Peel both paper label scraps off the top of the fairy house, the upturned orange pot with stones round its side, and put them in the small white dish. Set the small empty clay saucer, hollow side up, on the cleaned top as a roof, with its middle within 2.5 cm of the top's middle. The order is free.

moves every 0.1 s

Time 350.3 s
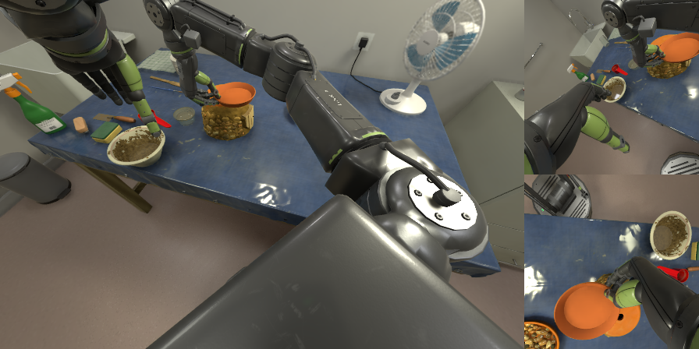C556 R463582378554574539444567451000t516540624i522554625m503555625r488546621l472552609e513546342 L447550317500600500561500420096t515512623i521394624m504394625r487393622l472396602e403510249

R498499507500483500500r500502501
R498499508500482500500
R498499509501482499500
R498500509501483499500
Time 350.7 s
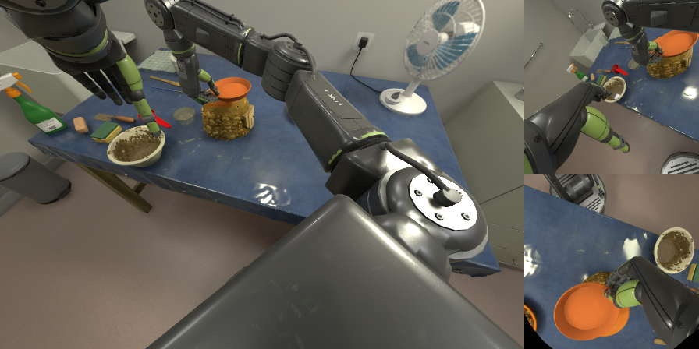C556 R462583383542574552459567438000t515540624i522554625m503555625r488547621l472552609e512546342 L447550317500600500561500420096t515512623i521394624m504394625r487393622l472396602e403510249

R498500509500483500500t502533482m502488494r500500499
R499500510500482500500e500497499
R500501510501482500500r500498499e500497501
R501501509501483500500e503499501
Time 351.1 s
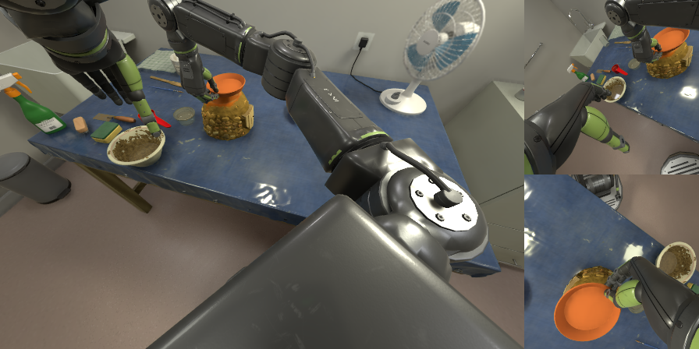C556 R461584388527574561477567430000t516540624i522554625m505555625r488547620l472552609e513545342 L447550317500600500561500420096t515512623i521394624m504394625r487393622l472396602e403510249

R502501507500483500500
R504502506500483500500
R504503506501483500500m500488494r500501500
R504504506501484500500
